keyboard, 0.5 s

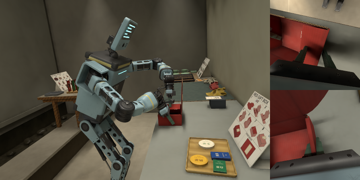R 202 521 1198, 47 87 -11, -22 -1 -97, 9. L 229 473 1417, -6 96 -29, 21 29 93, 50. Base. Camera 546, -2 22 98, 99 11 0

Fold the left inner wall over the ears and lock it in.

R> x9 L> d1 f44 i14 l3
